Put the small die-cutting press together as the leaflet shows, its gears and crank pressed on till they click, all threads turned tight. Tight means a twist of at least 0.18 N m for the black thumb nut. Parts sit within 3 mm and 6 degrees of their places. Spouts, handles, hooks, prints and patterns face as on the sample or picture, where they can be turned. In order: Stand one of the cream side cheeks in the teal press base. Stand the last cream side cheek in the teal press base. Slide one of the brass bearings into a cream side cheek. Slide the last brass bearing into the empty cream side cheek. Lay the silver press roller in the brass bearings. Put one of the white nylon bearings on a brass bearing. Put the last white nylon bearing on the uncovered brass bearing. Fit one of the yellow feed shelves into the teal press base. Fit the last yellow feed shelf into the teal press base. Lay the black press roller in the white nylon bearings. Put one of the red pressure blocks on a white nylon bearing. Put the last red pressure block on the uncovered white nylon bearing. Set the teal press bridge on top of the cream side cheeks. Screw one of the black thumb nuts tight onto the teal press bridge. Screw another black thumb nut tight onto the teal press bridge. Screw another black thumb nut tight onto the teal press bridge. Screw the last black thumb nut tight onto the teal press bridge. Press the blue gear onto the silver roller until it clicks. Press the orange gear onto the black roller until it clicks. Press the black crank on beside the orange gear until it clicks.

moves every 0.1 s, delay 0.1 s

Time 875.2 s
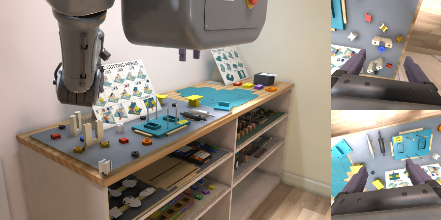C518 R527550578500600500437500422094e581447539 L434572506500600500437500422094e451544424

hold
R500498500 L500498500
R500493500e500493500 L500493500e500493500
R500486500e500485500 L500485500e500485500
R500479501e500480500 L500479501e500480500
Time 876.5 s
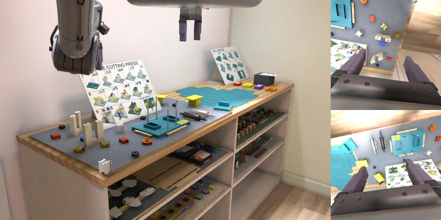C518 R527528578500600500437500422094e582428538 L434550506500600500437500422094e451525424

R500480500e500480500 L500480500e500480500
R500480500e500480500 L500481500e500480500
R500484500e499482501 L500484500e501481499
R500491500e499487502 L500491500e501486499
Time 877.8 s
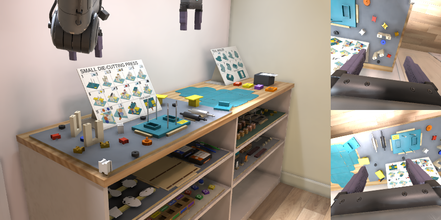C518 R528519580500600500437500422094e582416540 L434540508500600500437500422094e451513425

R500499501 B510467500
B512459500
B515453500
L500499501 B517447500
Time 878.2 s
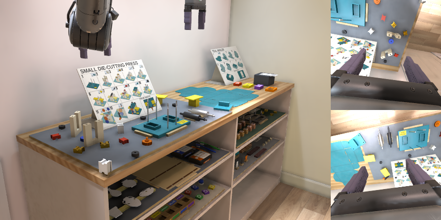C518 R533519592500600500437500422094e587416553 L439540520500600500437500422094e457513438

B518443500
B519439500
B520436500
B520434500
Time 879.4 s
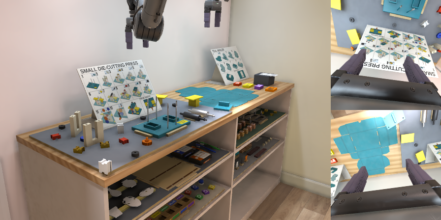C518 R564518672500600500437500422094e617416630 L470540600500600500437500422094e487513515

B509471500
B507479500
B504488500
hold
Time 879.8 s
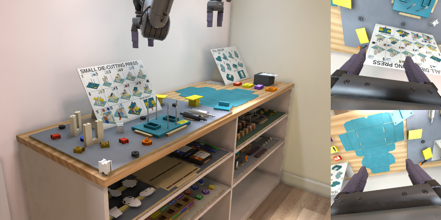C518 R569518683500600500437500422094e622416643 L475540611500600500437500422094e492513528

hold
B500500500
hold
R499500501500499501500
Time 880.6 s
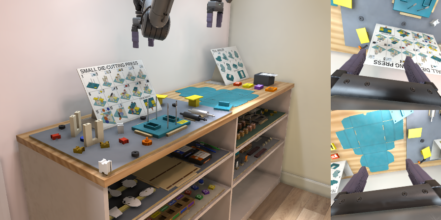C518 R568519684496600500440498420094e624417644 L475540611500600500437500422094e492513529

R493504505501495506500e510516501
R492505506501494507500e512519501
R492506507501494508500e512523501
R491506508502493509500e514527500
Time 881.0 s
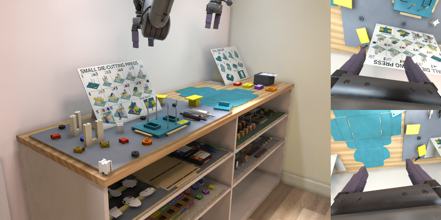C518 R564521687487599500447493416094e628424644 L475540612500600500437500422094e492513529

R490507508502492509500e513530500
R489508508503492510500e512533499
R488509508503492511500e514535497
R488510509504492511500e511538497
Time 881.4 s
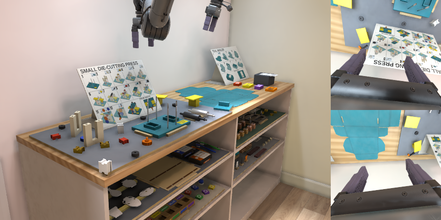C518 R560524690472596501459489410094e634437644 L475540611500600500437500422094e492513529

R488512509505492511500
R487513508505491512500
R486514507505491512500e503543494
R486515507506492512500e501544492
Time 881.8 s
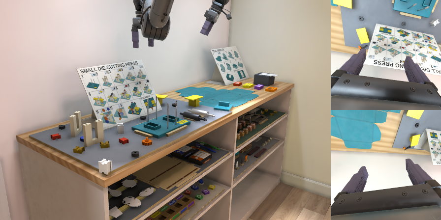C518 R554529694456590502473489404094e638456642 L475540611500600500437500422094e492513529

R484518504506492512500e498549489
R483519502507492511500e494550487
R482521500507493511500e491550485
R481523498506493511500e487549484
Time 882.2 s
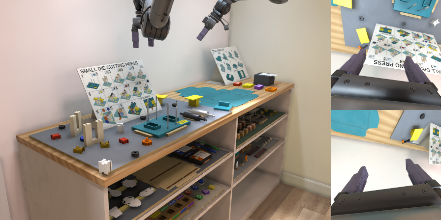C518 R548536695442581504485494401094e637476638 L475540612500600500437500422094e492513529

R478524495507493511500e482549482
R476525493507493510500e479547480
R474528492507495509500e476544479
R472532495508500507500e474543476
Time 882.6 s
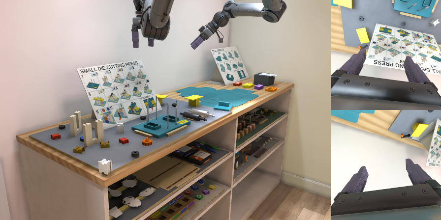C518 R538548693428569504497503400094e630497630 L475540612500600500437500422094e492513529

R473538502508508503500e473540472
R477545508506515498500e472537470
R485549510503521494500e472534467
R494549507501525490500e473531464
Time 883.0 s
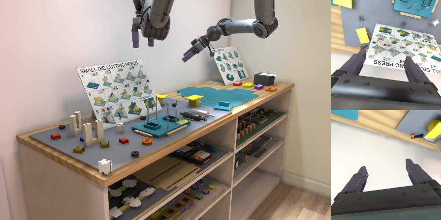C518 R526566694428566521483513402094e618515619 L475540612500600500437500422094e492513529

R504543504500525487500e474526464
R516533503499522485500e476521468
R528523503497518484500e479516472
R537516501496515484500e481512475
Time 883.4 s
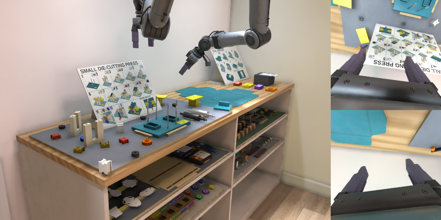C518 R530583696453578540455518413094e606526604 L475540611500600500437500422094e492513529

R540511496494512484500e484509478
R541510490492510485500e486508481
R540510485490509486500e487507482
R538510480488508488500e488505483
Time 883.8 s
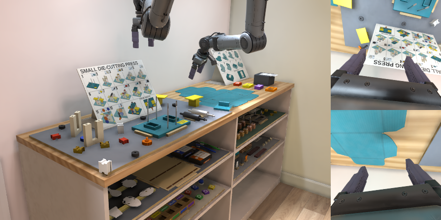C518 R546589693478590537445521419094e598531594 L475540611500600500437500422094e492513529

R534508477488507490500e489503485
R530507475487506492500e490503486
R526506474487504494500e491502488
R522505475488503495500e493502490
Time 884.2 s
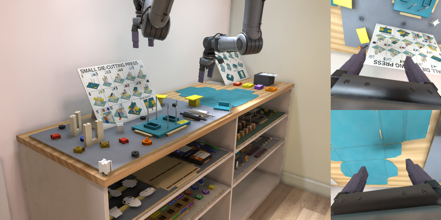C518 R560593682494598520441512421094e593533586 L475540611500600500437500422094e492513529

R517504477490503496500e495501491
R513503479491503497500e495501492
R510502482492502498500
R507501487494501499500
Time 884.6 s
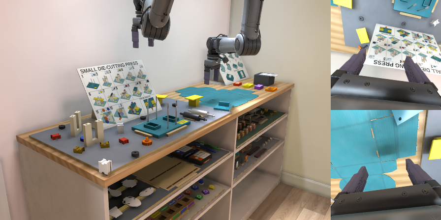C518 R567595672499600505438503422094e590533582 L475540611500600500437500422094e492513529

R505500492496501499500
R502500496
hold
hold
hold
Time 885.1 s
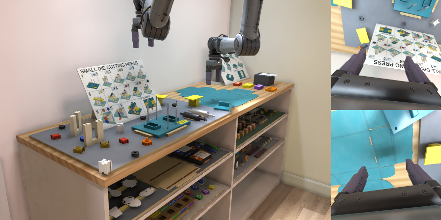C518 R568595668500600500437500422094e589533581 L475540612500600500437500422094e492513529

L503503493
L506506484e509515484
L509511471502499501500e513526468
L511515461505498503500
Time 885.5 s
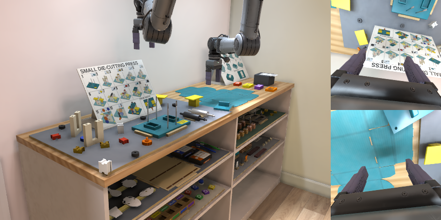C518 R568595669500600500437500422094e589534581 L476541608500600500437500422094e494516525

L510519455508497504500
L508519454510496505500
L505519454510496506500
L502520455510497507500
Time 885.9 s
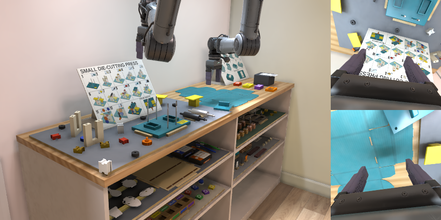C518 R568595668500600500437500422094e589534581 L481550587492599513441506419094e497529501

L499520455511498507500
L496520454510499508500
L493520454508501508500
L488521455507502507500
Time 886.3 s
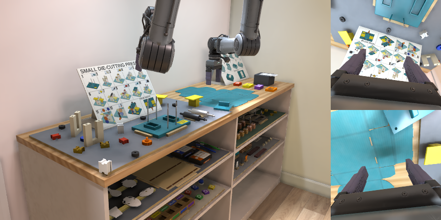C518 R568595668500600500437500422094e589534581 L480558567480594528442512419094e495532470

L485521456505502506500
L482521458502503505500
L477521460499503503500
L474522460497503500500
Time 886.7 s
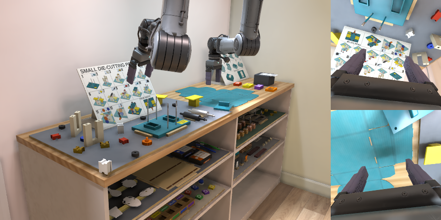C518 R568595668500600500437500422094e589534581 L473567548474590534438511423094e505527444

L471523459493503498500
L469524458490502495500
L465523461488501493500
L467523465487500491500
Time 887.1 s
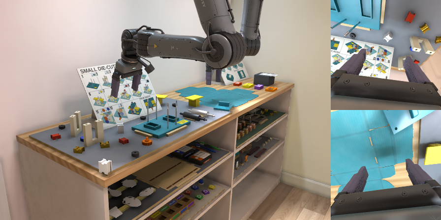C518 R569595668500600500437500422094e589534581 L462576532479594527435507424094e541527457

L464521468487499490500
L462521470487499489500
L462522473488499491500
L464521477490499493500
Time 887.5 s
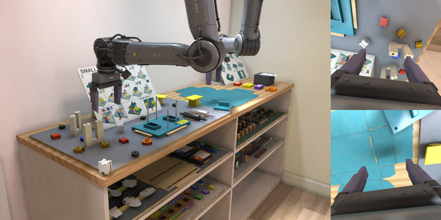C518 R568595669500600500437500422094e589534581 L445587516495600507436502423094e532532474

L475518484
L485514492
L495508497500500500500
hold
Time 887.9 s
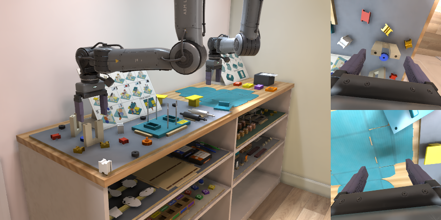C518 R568595668500600500437500422094e589534581 L435595509500600500437500423094e519534475

L500500501
hold
L500501500
L501505500
L501511501
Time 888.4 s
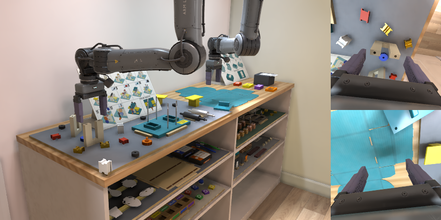C518 R568595668500600500437500422094e589534581 L435595509500600500437500423094e518534475

L501520501500501500500
L500528501
L500530500
L500527500
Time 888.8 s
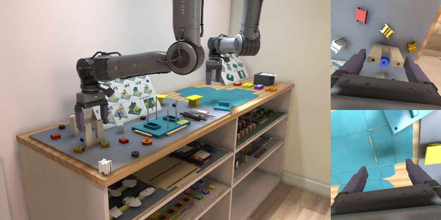C518 R568595668500600500437500422094e589534581 L435605510500600500436500423094e517534474

L500520500
L500513500
L500506500
hold
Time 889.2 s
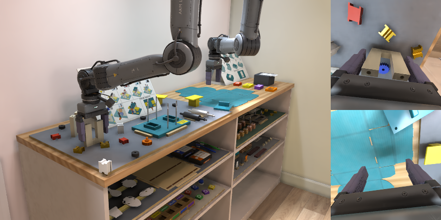C518 R568595668500600500437500422094e589534581 L435613510500600500436500423094e514534473

hold
L500500501500500500460
L500500501500500500460
L500500500500500500460
L500500499500500500460
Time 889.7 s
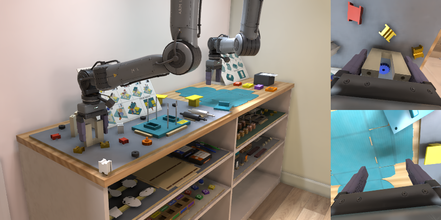C518 R568595668500600500437500422094e589534581 L435613510500600500436500423082e514534473

L500500500500500500490
L500500500500500500490
L501499501500500500490
L506495503
L513489506
L525482512
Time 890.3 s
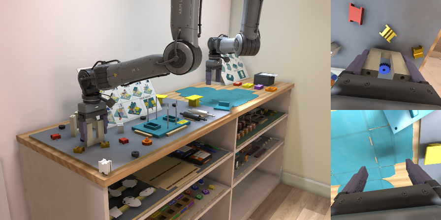C518 R568595668500600500437500422094e589534581 L436612510500600500436500423080e515534473

L536477517
L543476519
L544476520
L544476520500499499500
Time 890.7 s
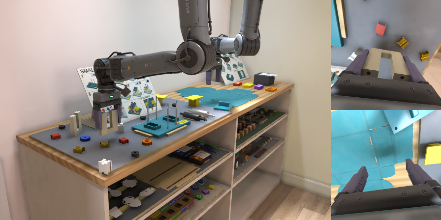C518 R568595669500600500437500422094e589534581 L451603517499600500436500423080e525533468

L544477520
L544477521
L544477521500500500500
L544477521
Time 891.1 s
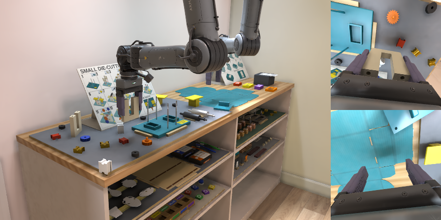C518 R568595668500600500437500422094e589534581 L470593526500600500437500423080e529530458

L544478521
L544478522
L544480522
L544484521
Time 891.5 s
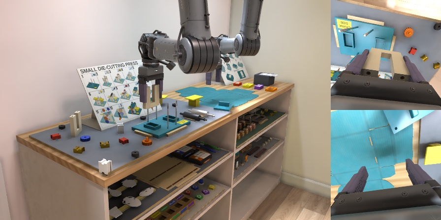C518 R568595668500600500437500422094e589534581 L487584534499600500437499422080e522530451

L542490520500499499500
L530499515
L516507509
L505507504
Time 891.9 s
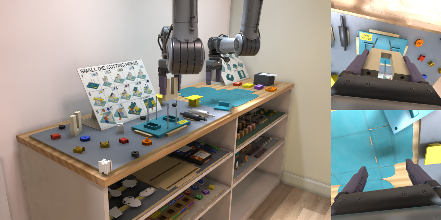C518 R568595669500600500437500422094e589534581 L507578543500600500438500422080e515531454

hold
hold
hold
L499503501
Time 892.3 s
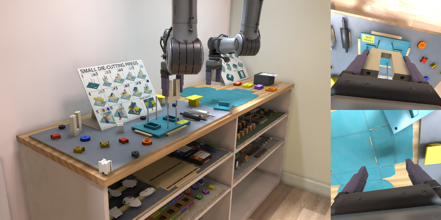C518 R568595668500600500437500422094e589534581 L509580544500600500438500422080e515531454

L498506501501501501500
L499506501
L499505500
L500503500
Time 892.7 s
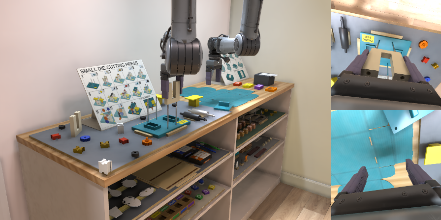C518 R568595668500600500437500422094e589534581 L508583545499600501437500422080e514531454

hold
hold
hold
L500506500
L500513500
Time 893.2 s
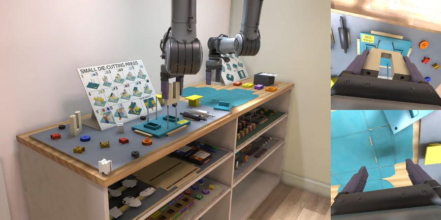C518 R568595668500600500437500422094e589534581 L508583545499600501437500422080e514531454

L500522500
L500530500
L500535500
L500534500
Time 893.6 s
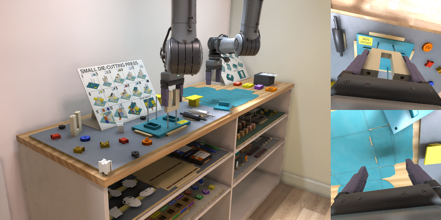C518 R568595668500600500437500422094e589534581 L508593545499600500437500422080e514531454

L500530500
L500524500
L500517500
L499510500500500500512
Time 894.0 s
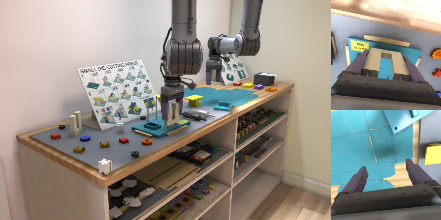C518 R568595668500600500437500422094e589534581 L508606545499600500437500422080e514532456

L499504501
hold
L500501500
hold
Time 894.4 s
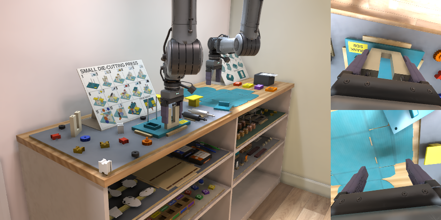C518 R568595668500600500437500422094e589534581 L508609545500600500437500422087e514532457

hold
L500498500
L500492500
L500483500
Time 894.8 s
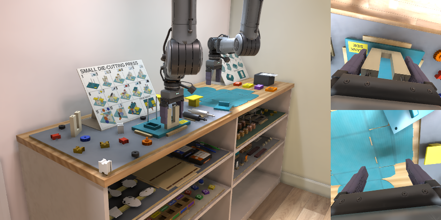C518 R568595668500600500437500422094e589534581 L508608545499600500437500422092e514532457

L500469499
L497457499500499500500
L487456496500497500500
L475461491499495500500
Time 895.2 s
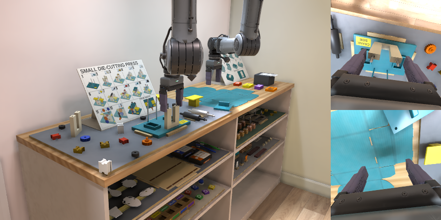C518 R568595668500600500437500422094e589534581 L507593545499600501438500422092e514531454

L463472487499493500500
L455484487500492500500
L451493487500491500500e519501509
L449498487500491500500
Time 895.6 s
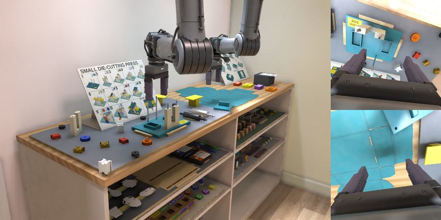C518 R568595668500600500437500422094e589534581 L490583539500600501447500415092e520530453

L448501489499491500500
L447503491499490501500
L447503493500490501500
L448503493500491500500
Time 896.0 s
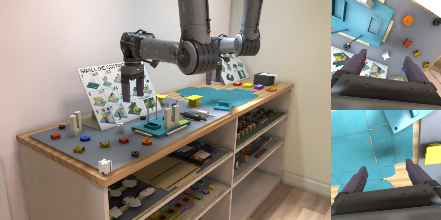C518 R568595669500600500437500422094e589534581 L467583534500600500459500409092e524532462

L448503496500491500500
L447502498500490501500
L447502498499490501500
L447503499499491501500
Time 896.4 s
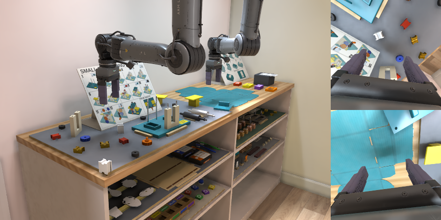C518 R568595669500600500437500422094e589534581 L447584532500600500471500404092e516534474

L448505502500491500500
L449508503500491500500
L452512505500492501500
L457516504500492501500
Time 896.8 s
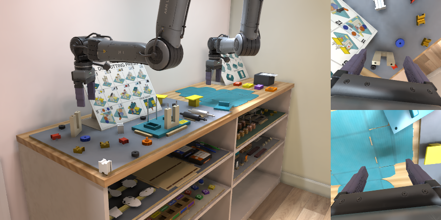C518 R568595669500600500437500422094e589534581 L422587533501600500487500401092e501533484

L471518503
L486516502500498500500
L497510500
L500503500
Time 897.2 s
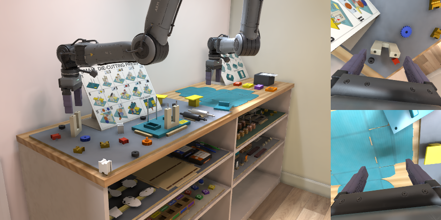C518 R568595668500600500437500422094e589534581 L411594534501600500493500400092e489529490

L500500500500500501500
hold
L501501500
L501505501
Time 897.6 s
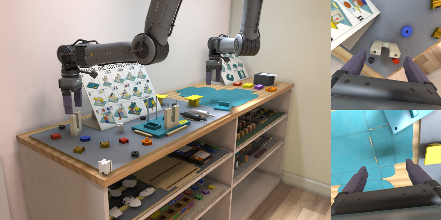C518 R568595668500600500437500422094e589534581 L411595534500600500493500400092e489530490

L501511501
L501521501
L501529501
L501530501
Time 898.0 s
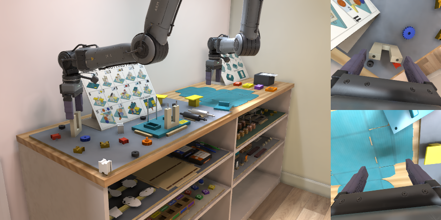C518 R568595668500600500437500422094e589534581 L411600534500600500493500400092e489529491

L500526500501499501500
L500520499
L500513500500500500500
L499506501
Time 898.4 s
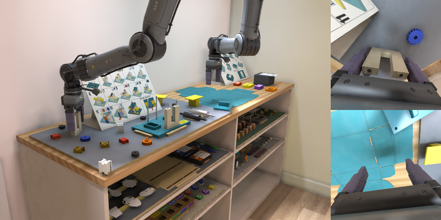C518 R568595668500600500437500422094e589534581 L412611534500600500494500400092e487528493

hold
L501500499
L501500499500500500460
L500500500500500500460
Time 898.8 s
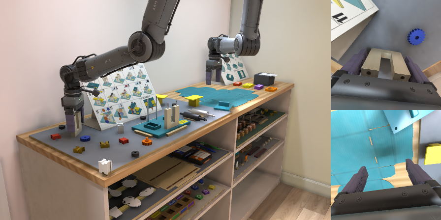C518 R568595668500600500437500422094e589534581 L411613534500600500494500400092e487528493

L500500500500500500460
hold
L500500500
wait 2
L500500500500500500460
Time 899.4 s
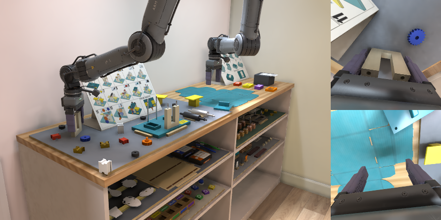C518 R568595668500600500437500422094e589534581 L411613534500600500494500400081e487528493

L500500500500500500490
L500500500500500500490
L500499500500500500490
L500493500
L500483500
L500469500
